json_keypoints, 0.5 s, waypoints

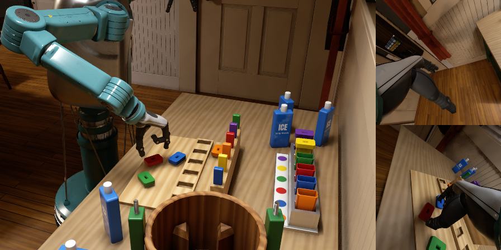R 197 -533 64, 0 0 -100, 93 37 0, 40, tips 15 9 124, 15 84 125, 6 43 74. L 398 173 304, 0 0 -100, -100 0 0, 96, tips 15 12 123, 21 -106 124, 4 -106 125. Base. Camera 123 -1430 628, 16 86 -48, 98 -18 0
{"right": {"points": [196.6, -532.8, 184.0, 169.1, -544.0, 63.9, 224.5, -522.1, 64.0], "thumb": [15.0, 9.3, 124.3], "index": [14.6, 84.4, 125.3], "middle": [6.1, 43.5, 74.2]}, "left": {"points": [398.4, 172.8, 423.5, 340.4, 172.8, 303.5, 456.4, 172.8, 303.5], "thumb": [15.2, 12.0, 123.1], "index": [21.2, -105.7, 124.2], "middle": [4.1, -106.2, 125.3]}, "base": [0.0, 0.0, 0.000]}

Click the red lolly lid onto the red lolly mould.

{"right": {"points": [196.7, -530.3, 146.3, 169.1, -541.6, 26.3, 224.6, -519.7, 26.3], "thumb": [15.0, 9.6, 124.3], "index": [14.6, 85.1, 125.2], "middle": [6.1, 43.4, 74.2]}, "left": {"points": [398.1, 172.8, 423.7, 340.1, 172.8, 303.6, 456.1, 172.8, 303.7]}, "base": [-0.1, -0.2, 0.000]}
